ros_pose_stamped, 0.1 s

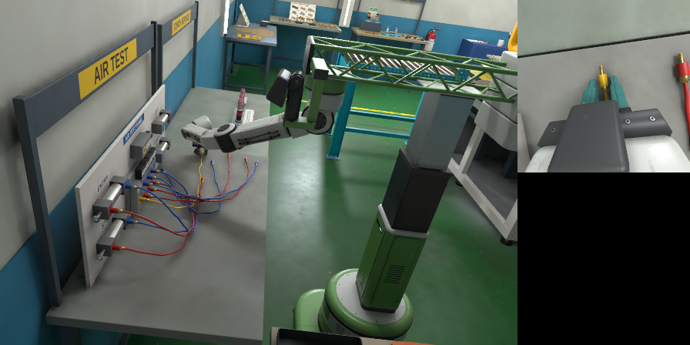R 798 -491 19, 3 -50 -87, -100 -6 0, 26. Base. Camera 545 1331 953, -2 -87 -49, -99 -4 12
pose: {position: {x: 0.7978, y: -0.4911, z: 0.0187}, orientation: {x: 0.705, y: -0.661, z: 0.188, w: 0.177}}
gripper: {position: 0.0258}
base: {forward: 0.0000, left: 0.0000, turn_left: 0.000}

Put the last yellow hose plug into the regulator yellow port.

pose: {position: {x: 0.7980, y: -0.4911, z: 0.0183}, orientation: {x: 0.704, y: -0.661, z: 0.188, w: 0.177}}
gripper: {position: 0.0000}
